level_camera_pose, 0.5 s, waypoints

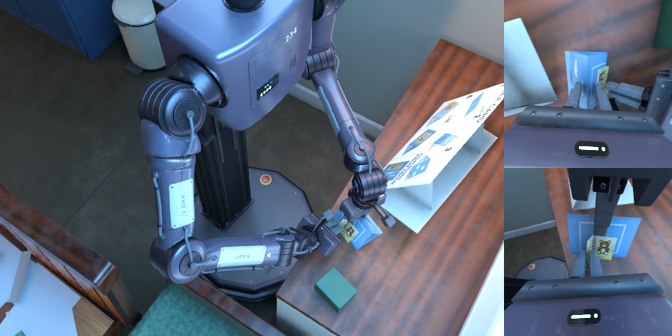R 187 1401 544, 59 67 45, 65 -7 -75, 7. L 242 1363 559, 1 100 -1, -87 0 -49, 25. Base. Camera 1425, -3 88 46, 100 4 0
R547850386559567545565493425007 L561841390501600499413500451025 B500500500

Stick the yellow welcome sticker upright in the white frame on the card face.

R547851386559567545565493424000 L560842390500600500413500451024 B499500500
